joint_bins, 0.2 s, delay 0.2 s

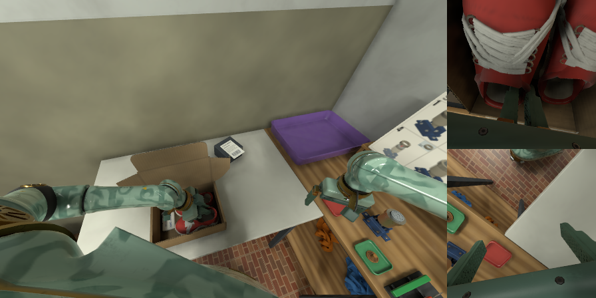R joints 69 48 -87 108 101 -98 91, 408 -220 198, 0 0 -100, 0 100 0, 110. L joints 16 55 -62 114 52 -47 11, 315 174 67, 28 -45 -85, 84 54 -1, 10. Torso joints 484. Base. Camera 102 27 701, 64 23 -74, 33 -94 0

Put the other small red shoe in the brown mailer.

128 128 128 128 128 128 128 255 127 126 127 123 127 132 125 0 128 128 128 128
